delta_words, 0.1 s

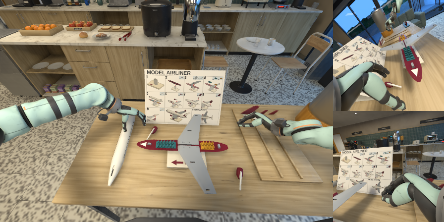R 313 462 382, -76 64 13, 17 0 98, 0, tips 12 35 104, 19 42 105, 4 41 105. L -139 485 387, 10 97 -21, -91 0 -42, 72, tips 13 3 105, 18 -81 105, 4 -82 105. Base. Head 0 42. Camera 633, 0 71 70, 100 0 0

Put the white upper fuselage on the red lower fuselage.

R right 0t500502499i500498499m500499500 L left 33 down 20 away 9 tipaway 4 cw 8 tipleft 2 close 1t500500500i500500500m500500500 B500500500
